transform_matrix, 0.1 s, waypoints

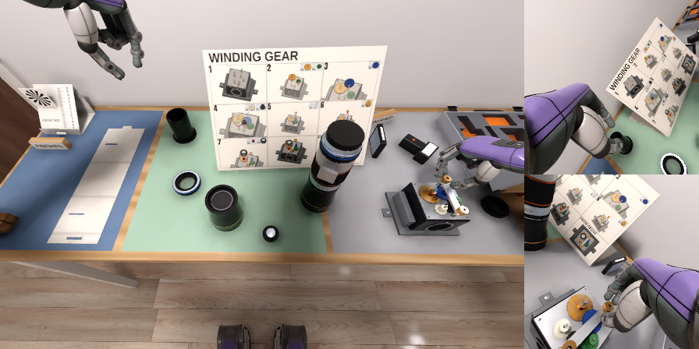R 394 -413 116, 0 0 -100, 93 38 0, 20, tips 15 30 124, 23 64 126, 6 64 126, -10 40 66. L 481 220 323, 0 0 -100, -87 50 0, 11, tips 15 -28 124, 15 -65 126, 6 -44 74, -10 -40 66. Base. Head 0 57. Camera 138 0 524, 54 0 -84, 0 -100 0
right matrix: -0.376 0.927 -0.003 0.394 0.927 0.376 -0.001 -0.413 0.000 -0.003 -1.000 0.116; gripper: 0.020; thumb: 0.015 0.030 0.124; index: 0.023 0.064 0.126; middle: 0.006 0.064 0.126; ring: -0.010 0.040 0.066
left matrix: -0.498 -0.867 0.003 0.481 -0.867 0.498 0.000 0.220 -0.002 -0.003 -1.000 0.323; gripper: 0.011; thumb: 0.015 -0.028 0.124; index: 0.015 -0.065 0.126; middle: 0.006 -0.044 0.074; ring: -0.010 -0.040 0.066
base: 0.000 0.000 0.000
head: 0.000 0.996

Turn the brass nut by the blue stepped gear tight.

right matrix: -0.590 0.808 -0.003 0.394 0.808 0.590 0.002 -0.412 0.003 -0.001 -1.000 0.117; thumb: 0.014 0.029 0.124; index: 0.024 0.064 0.126
left matrix: -0.498 -0.867 0.004 0.481 -0.867 0.498 0.000 0.220 -0.002 -0.003 -1.000 0.323; gripper: 0.012; index: 0.015 -0.065 0.125; middle: 0.006 -0.044 0.073; ring: -0.010 -0.040 0.065
head: 0.015 0.989
